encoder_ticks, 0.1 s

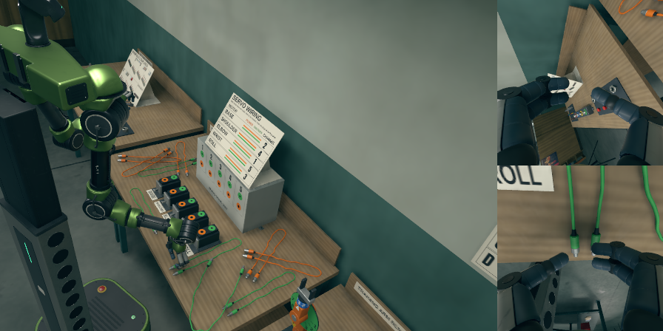R joints 57 -15 95 23 -108 50, 220 -388 42, -11 -4 -99, -23 -97 7, 30, tips 0 -24 130, 12 23 131, -12 23 130. L joints 17 14 104 -1 -97 -2, 660 403 335, 83 25 -49, -48 -10 -87, 30, tips 0 24 130, 12 -22 130, -12 -22 130. Torso joints 816. Base. Camera -526 -1141 1359, 69 42 -59, 59 -80 11
2695,1878,3126,2313,819,2621,30,0,-24,130,12,23,131,-12,23,130,2245,2205,3228,2033,944,2022,30,0,24,130,12,-22,130,-12,-22,130,816,0,0,2048

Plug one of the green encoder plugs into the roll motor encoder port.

2691,1884,3105,2334,821,2656,30,0,-24,130,12,23,131,-12,23,131,2245,2205,3228,2033,944,2022,30,0,24,129,12,-23,130,-12,-23,130,816,0,0,2048
